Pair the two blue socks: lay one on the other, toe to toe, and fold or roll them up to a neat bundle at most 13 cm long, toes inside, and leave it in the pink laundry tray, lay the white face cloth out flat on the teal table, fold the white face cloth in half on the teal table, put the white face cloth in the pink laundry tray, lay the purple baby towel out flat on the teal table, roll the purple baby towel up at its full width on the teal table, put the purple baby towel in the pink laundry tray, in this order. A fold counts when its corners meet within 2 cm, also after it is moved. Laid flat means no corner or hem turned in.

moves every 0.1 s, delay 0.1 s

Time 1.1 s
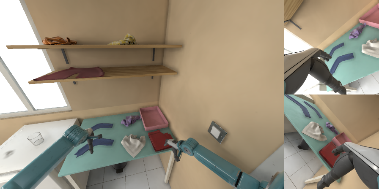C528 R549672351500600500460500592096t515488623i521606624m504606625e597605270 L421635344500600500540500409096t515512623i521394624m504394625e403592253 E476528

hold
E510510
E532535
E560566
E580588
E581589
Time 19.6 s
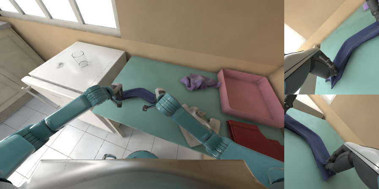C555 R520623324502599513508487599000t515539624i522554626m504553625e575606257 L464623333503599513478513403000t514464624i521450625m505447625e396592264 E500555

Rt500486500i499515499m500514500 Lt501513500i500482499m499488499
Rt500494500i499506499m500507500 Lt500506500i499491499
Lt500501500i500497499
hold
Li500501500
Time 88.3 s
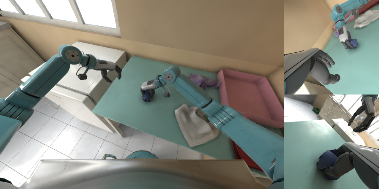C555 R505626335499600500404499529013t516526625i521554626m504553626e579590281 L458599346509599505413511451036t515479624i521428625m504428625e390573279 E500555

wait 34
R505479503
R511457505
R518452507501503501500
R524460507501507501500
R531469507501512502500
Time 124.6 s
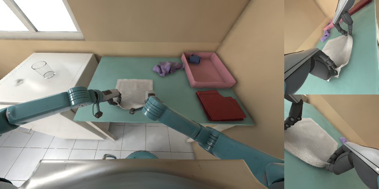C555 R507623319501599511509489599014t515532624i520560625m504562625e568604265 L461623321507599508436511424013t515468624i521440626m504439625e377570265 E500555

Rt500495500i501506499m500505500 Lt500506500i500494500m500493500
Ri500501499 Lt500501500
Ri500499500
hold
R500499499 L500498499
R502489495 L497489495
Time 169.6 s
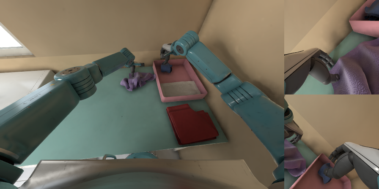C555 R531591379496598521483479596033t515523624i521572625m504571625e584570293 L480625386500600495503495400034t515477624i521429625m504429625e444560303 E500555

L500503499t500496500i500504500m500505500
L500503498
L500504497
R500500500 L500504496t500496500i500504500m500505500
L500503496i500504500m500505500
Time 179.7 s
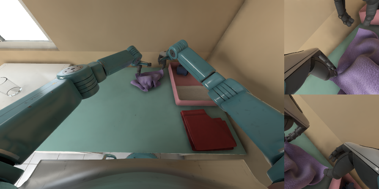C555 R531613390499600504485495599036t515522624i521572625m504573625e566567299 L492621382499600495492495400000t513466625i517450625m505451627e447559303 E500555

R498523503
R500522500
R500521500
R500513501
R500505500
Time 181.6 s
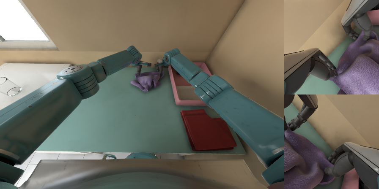C555 R531625389500600498485502599020t514529625i521563625m505564625e561569299 L492621383499600495492495400000t513466625i517450625m505451627e447559303 E500555

R500503496t501505500i500495500
R500504497t501505500i500495500m500495500
R500504498t501505500i500495500m500495500
Rt501506500i500494500m500495500
R500503499t501506500i500494500m500495500
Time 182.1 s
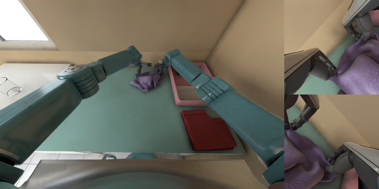C555 R531625388500600499485501599008t514534625i521557626m504558626e563570298 L492621383499600495492495400000t513466625i517450625m505451627e447559303 E500555

Rt501502499i500493499m500494499
Ri500492498m500493499
R501504499i500492498m500493499
Rm500493499
Ri500496499m500495499
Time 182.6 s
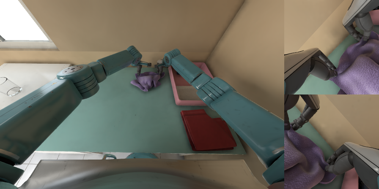C555 R531625388500600499485501599005t515532625i522551626m504553627e563570298 L492621382499600495492495400000t513466625i517450625m505451627e447559303 E500555

Rt501513497i499494498m500496498
Rt502521494i498490496m500494496
Rt502526491i498487494m500492495
hold
Ri499486494
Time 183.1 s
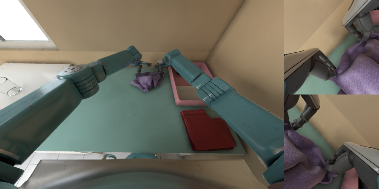C555 R531625388500600498485502599002t515533625i522549625m503551626e563570298 L492621383499600495492495400000t513466625i517450625m505451627e447559303 E500555

Ri497487494
Ri499486494m502492496
hold
hold
hold
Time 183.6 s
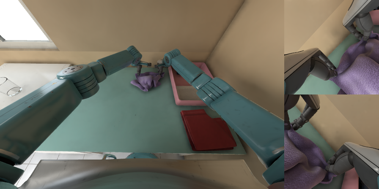C555 R531625388500600499485501599001t514534625i517549625m504551626e563570298 L492621383499600495492495400000t513466625i517450625m505451627e447559303 E500555

R499483501 L499480501
R498462501 L497460502
R495449502503501500500 L493451503503500500500
R493450501506501500500 L490454503507500500500
R492451501509502500500 L488456505510500500500
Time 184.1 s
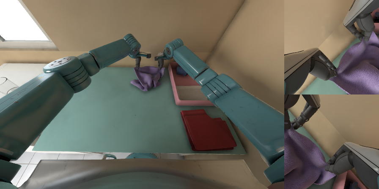C555 R528604389500600505487495599001t514534625i517549625m504551626e567566299 L489600384499600502492502400000t513465625i517450625m505451627e438552305 E500555

R491452501511502501500 L486457506512499500500e472483502
R491452501512502501500 L485457507513499500500e473483500
R490452500512502501500 L485458507513500500500e476485499
R490452501512503500500 L486458506513500499500e477486498
R490453502512503500500 L486458506513499499500
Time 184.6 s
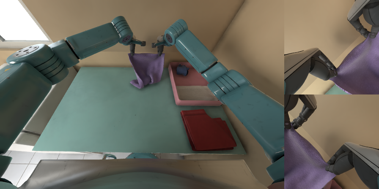C555 R524581390500597525491476597001t514534625i517549625m504551626e570562300 L482579388500597524493524403000t513465624i517450625m504451627e424543305 E500555

R490453503513501501500 L487457507513499500500
R491453504514501501500e500486504 L488456508514500500500
R492453506514501500500 L490454508515500500500
R492454507514500500500 L491454508515500500500
R492454508515500500500 L492454508515500500500
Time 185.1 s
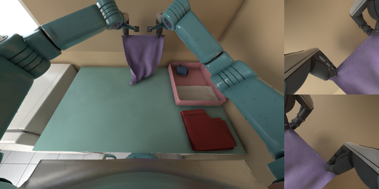C555 R519555393500588548493452588001t514534625i517550625m504552626e569555303 L476554393500587549493549413000t513465624i517450625m504451627e417537304 E500555

R492453509515500500500 L492455508514500501500e494486498
R492454508515500500500 L492454508515500500500e493485497
R493458508514500500500 L492457508514500500500
R495474505509500500500 L495473505509500500500
R498491502
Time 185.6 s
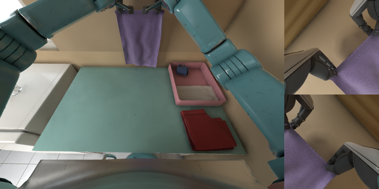C555 R515532398500574568493433574001t513535625i517550625m504552626e565548305 L472532398500573568493568427000t513465624i517449625m504450627e415531303 E500555

L500500501
hold
hold
hold
hold
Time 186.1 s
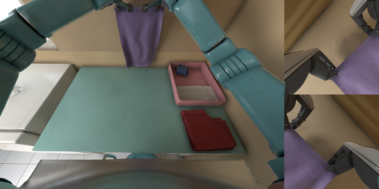C555 R515532398500573568493432573001t513535625i517550625m504552626e565548305 L472532398500573568493568427000t513465624i517449625m504450627e415531303 E500555

hold
hold
hold
hold
hold
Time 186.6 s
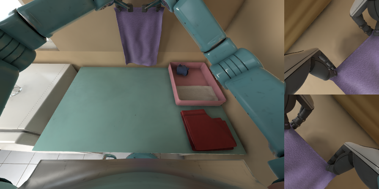C555 R515532398500573568493432573001t513535625i517550625m504552626e565549304 L472532398500573568493568427000t513465624i517449625m504450627e414531303 E500555

hold
hold
hold
hold
hold
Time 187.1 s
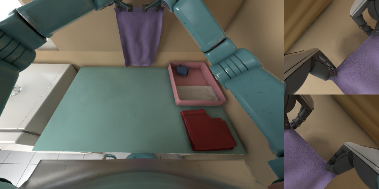C555 R515532398500573568493432573001t513535625i517550625m504552626e565549304 L472532398500573568493568427000t513465624i517449625m504450627e415531303 E500555

hold
hold
hold
hold
hold
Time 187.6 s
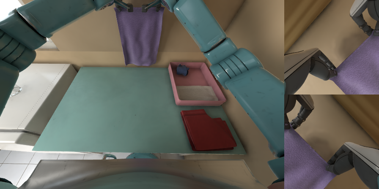C555 R515532398500573568493432573001t513535625i517550625m504552626e565549304 L472532398500573568493568427000t513465624i517449625m504450627e415531303 E500555

hold
hold
hold
hold
hold
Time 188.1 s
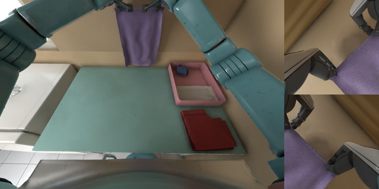C555 R515532398500573568493432573001t513535625i517550625m504552626e565549304 L472532398500573568493568427000t513465624i517449625m504450627e414531303 E500555

hold
hold
hold
hold
hold
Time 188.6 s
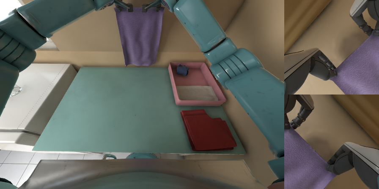C555 R515532398500573568493432573001t513535625i517550625m504552626e565549304 L472532398500573568493568427000t513465624i517449625m504450627e414531303 E500555

hold
hold
hold
hold
hold
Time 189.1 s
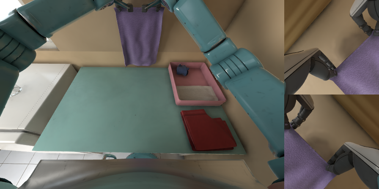C555 R515532398500573568493432573001t513535625i517550625m504552626e565549304 L472532398500573568493568427000t513465624i517449625m504450627e414531303 E500555

hold
hold
hold
hold
hold
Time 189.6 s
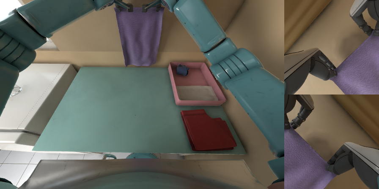C555 R515532398500573568493432573001t513535625i517550625m504552626e565549304 L472532398500573568493568427000t513465624i517449625m504450627e414531303 E500555

hold
hold
hold
hold
hold
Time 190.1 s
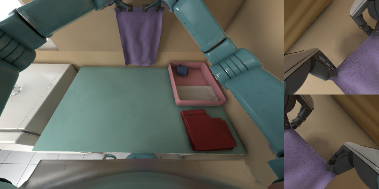C555 R515532398500573568493432573001t513535625i517550625m504552626e565549304 L472532398500573568493568427000t513465624i517449625m504450627e414531303 E500555

hold
hold
hold
hold
hold
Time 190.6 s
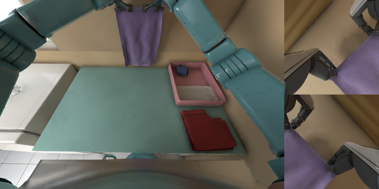C555 R515532398500573568493432573001t513535625i517550625m504552626e565549304 L472532398500573568493568427000t513465624i517449625m504450627e414531303 E500555

hold
hold
hold
hold
hold
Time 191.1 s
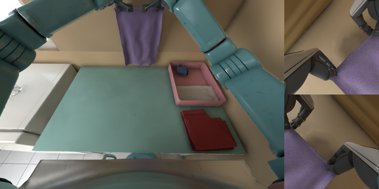C555 R515532398500573568493432573001t513535625i517550625m504552626e565549304 L472532398500573568493568427000t513465624i517449625m504450627e414531303 E500555

hold
hold
hold
hold
hold
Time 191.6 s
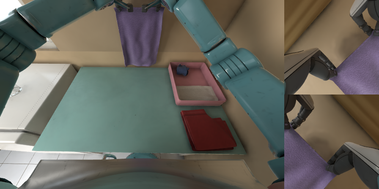C555 R515532398500573568493432573001t513535625i517550625m504552626e565549304 L472532398500573568493568427000t513465624i517449625m504450627e414531303 E500555

hold
hold
hold
hold
R501517491 L499518491
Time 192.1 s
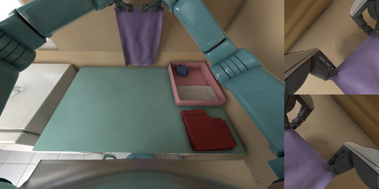C555 R515532398500573568493432573001t513535625i517550625m504552626e565549304 L472532398500573568493568427000t513465624i517449625m504450627e414531303 E500555

R501533480e517526493 L499536480
R500537469 L500539469
R501531461 L500531461e478516491
R501531459499500500500 L500531459498500500500e481514491
R501534461497500500500 L500535461496500500500e485515492
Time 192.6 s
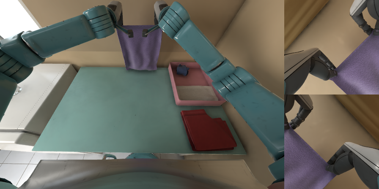C555 R515549381500573568493432573001t513535625i517550625m504552626e575564299 L472549381500573568493568427000t513465624i517449625m504450627e404541299 E500555

R501539465495500500500 L500538465495500500500e488517492
R501540467495500500500 L500540467495500500500e489519492
R501540467495500500500 L500540467494500500500e491518493
R501541467494500500500 L500541467494500500500e493518493
R501540468494500500500 L499540468495500500500e494518492
